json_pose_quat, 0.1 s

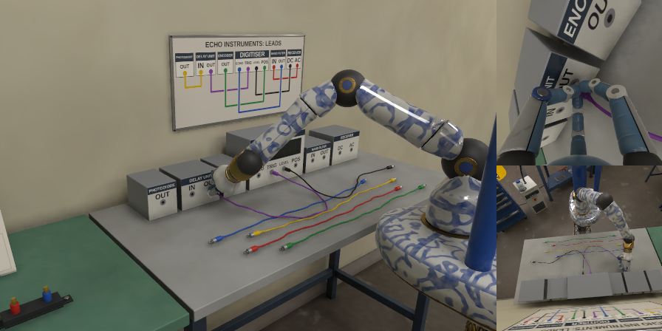R 699 294 918, 80 -9 -60, -60 5 -80, 2, tips 0 -5 141, 11 2 144, -11 3 144. Base. Camera -331 1024 1435, 72 -61 -33, -64 -77 2
{"arm": {"position": [0.699, 0.294, 0.918], "rotation": [0.296, -0.602, 0.661, -0.335], "gripper": 0.002, "thumb": [0.000, -0.005, 0.141], "index": [0.011, 0.002, 0.144], "middle": [-0.011, 0.003, 0.144]}, "base": [0.000, 0.000, 0.000]}

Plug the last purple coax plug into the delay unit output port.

{"arm": {"position": [0.695, 0.293, 0.919], "rotation": [0.296, -0.602, 0.661, -0.336], "gripper": 0.000, "thumb": [0.000, -0.004, 0.139], "index": [-0.004, -0.001, 0.136], "middle": [0.004, -0.001, 0.136]}}
